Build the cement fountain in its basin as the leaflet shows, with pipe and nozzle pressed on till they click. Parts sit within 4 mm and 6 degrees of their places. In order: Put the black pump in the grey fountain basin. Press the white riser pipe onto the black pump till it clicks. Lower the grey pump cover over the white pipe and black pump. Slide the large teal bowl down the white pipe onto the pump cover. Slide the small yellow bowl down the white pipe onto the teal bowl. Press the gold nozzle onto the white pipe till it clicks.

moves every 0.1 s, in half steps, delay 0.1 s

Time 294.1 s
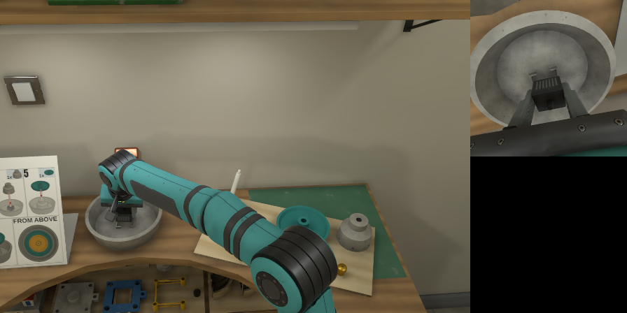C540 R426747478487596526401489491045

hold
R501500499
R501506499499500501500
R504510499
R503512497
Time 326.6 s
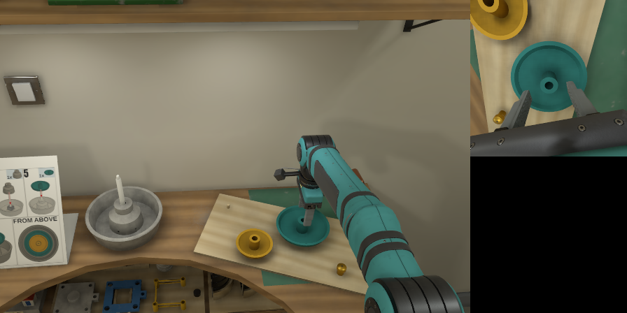C540 R556739473500600500492500600061

R501524499
R501542499
R501550499
R501546499
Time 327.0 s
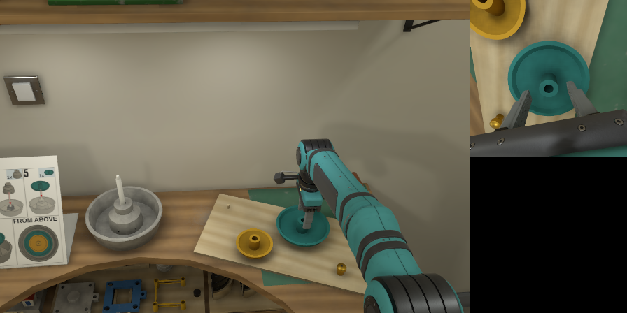C540 R556744473500600500492500600061

R501534499
R500520497
hold
hold
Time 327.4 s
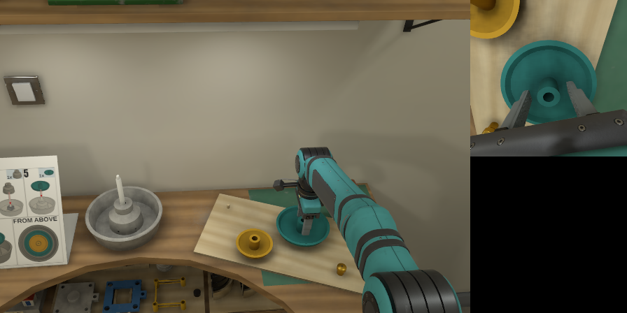C540 R556750474500600500492500600061

R501498499500500500460
R501498499500500500460
R501498499500500500460
R500496497500500500465
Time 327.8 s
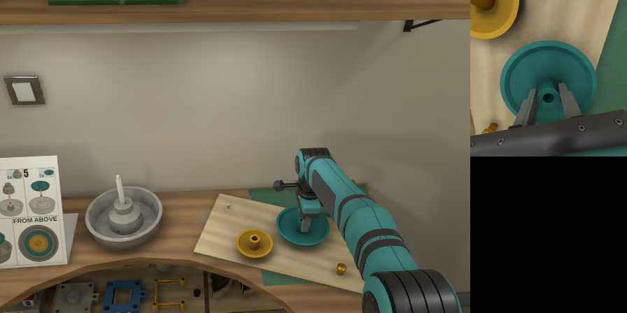C540 R556750474500600500492500600033

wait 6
R494472497
R483448497
R453424499
R422416499
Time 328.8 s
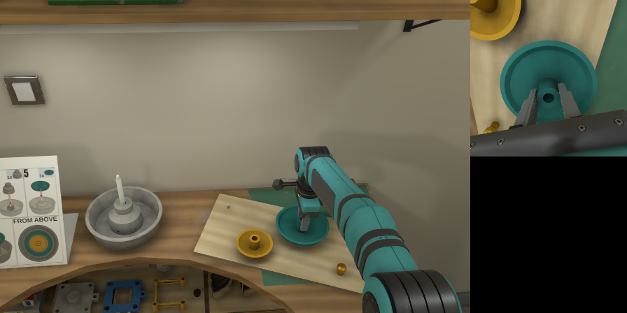C540 R555747474500600500492500600033

R393422500
R377432502
R368440502
R368444502
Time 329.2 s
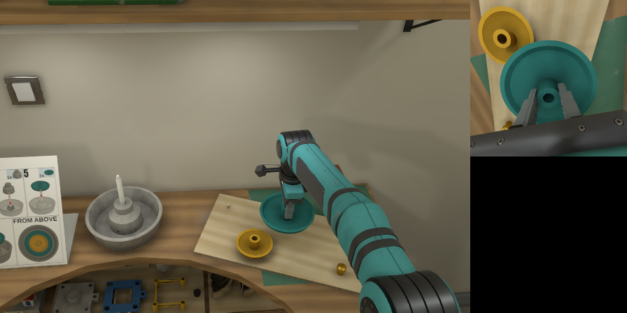C540 R541735474500600500492500600033

R367444500
R367444500
R367444500
R367444500
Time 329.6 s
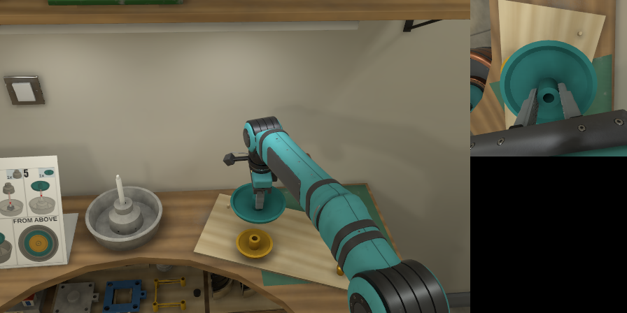C540 R520727475500600500492500600033

R367446500
R366446502
R366444502
R366444502
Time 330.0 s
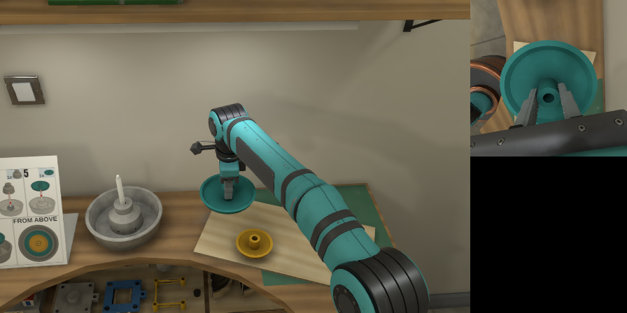C540 R498719476500600500492500600033

R367444500
R367446500
R367446500
R367444500
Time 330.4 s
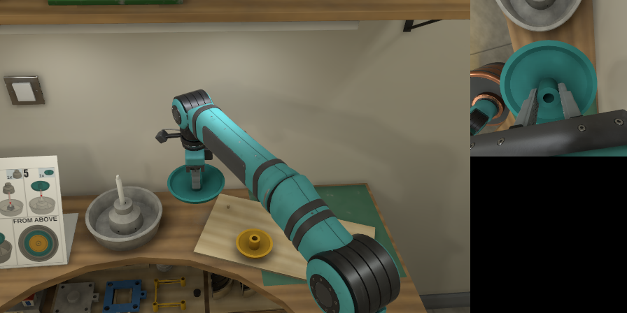C540 R477711477500600500492500600033

R367444500
R367444500
R367444500
R367446500
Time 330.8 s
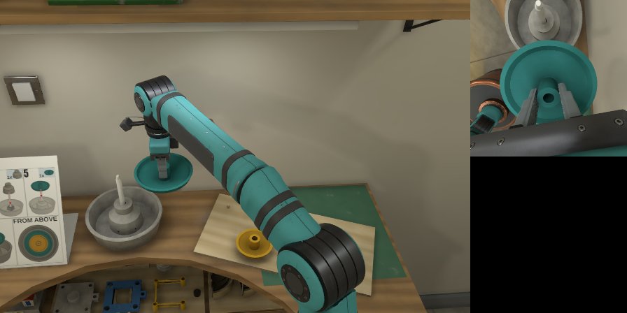C540 R455703478500600500492500600033

R370454500
R376466500
R404490500
R436508499
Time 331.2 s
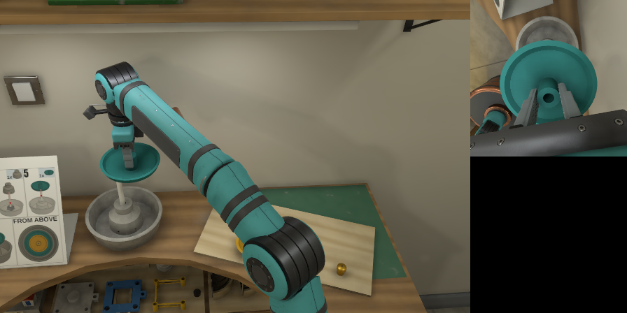C540 R434695478500600500492500600033

R472514497
hold
hold
R500496497
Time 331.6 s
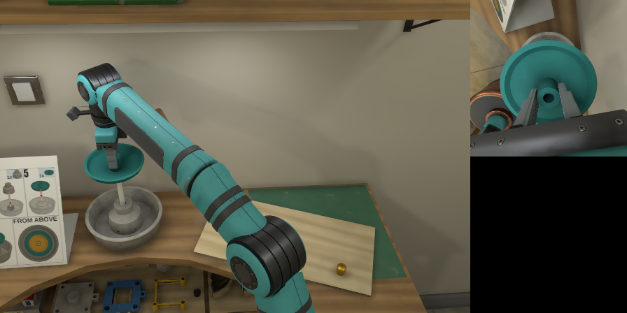C540 R426697479500600500492500600033

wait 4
R503494497
hold
hold
R504506499
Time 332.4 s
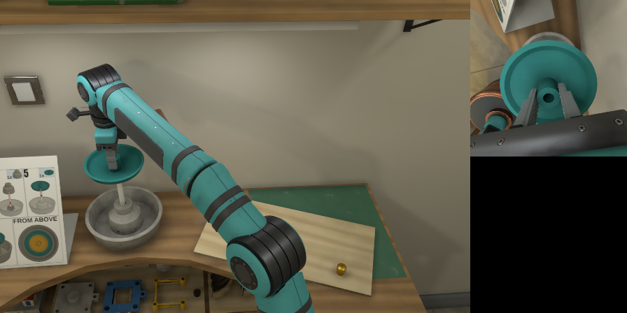C540 R426698479500600500492500600033

R504520499
R504540499
R503552497
R503560497
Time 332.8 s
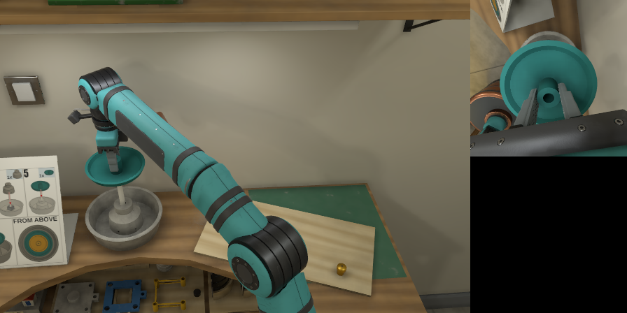C540 R426701479500600500492500600033

R501562496
R503562497
R501562496
R503562497
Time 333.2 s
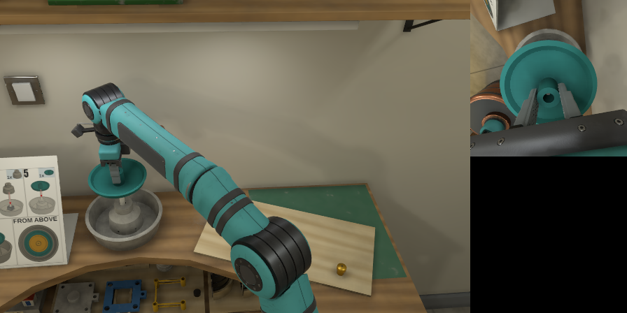C540 R426712479500600500492500600033

R501562499
R501558499
R503550497
R501536496
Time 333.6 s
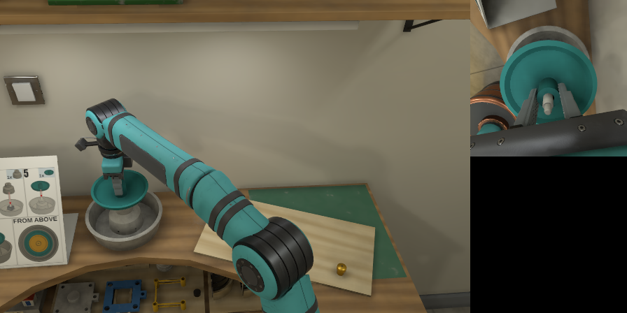C540 R426723479500600500492500600033

R501524496
hold
R501502499
hold
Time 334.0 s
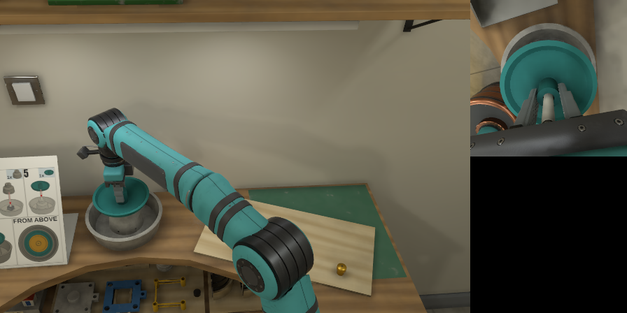C540 R426729479500600500492500600033

hold
R501500499500500500524
hold
hold
hold
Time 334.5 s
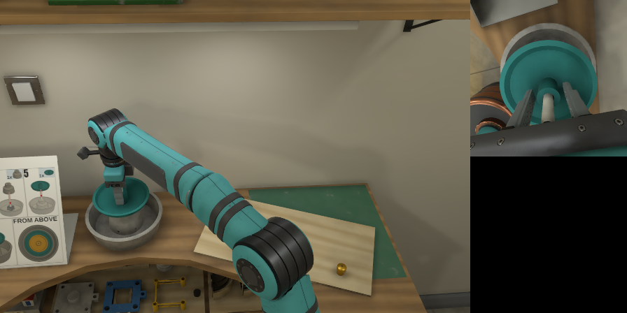C540 R426729479500600500492500600057

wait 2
R503470497
R501440499
R503402497
R507382496
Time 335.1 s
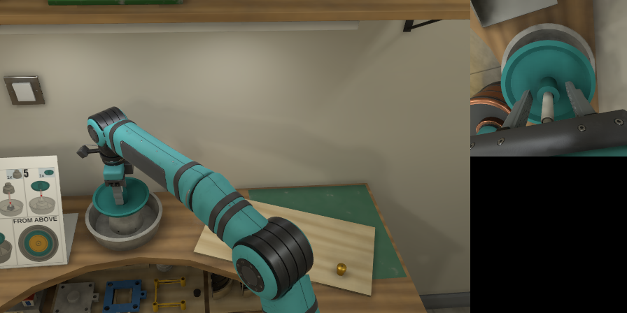C540 R426726479500600500492500600057

R533396490
R565426483
R599470477
R622502471
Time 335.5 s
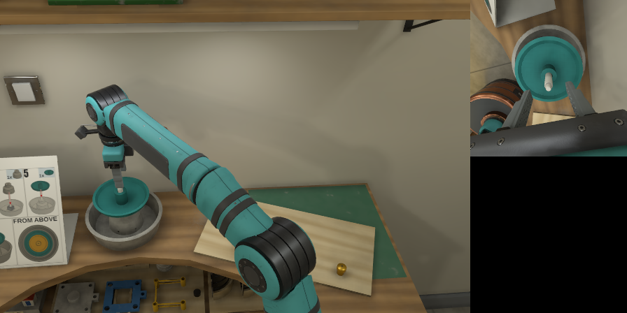C540 R430710478500600500492500600057

R633522469
R639532469
R639534469
R639536469
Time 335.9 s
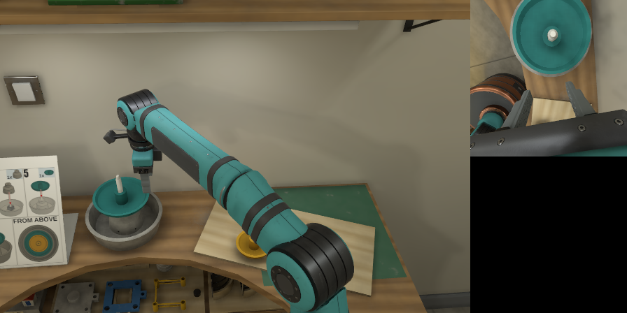C540 R450712473499600500492500600057

R639536469
R639536469
R640534467
R640534467
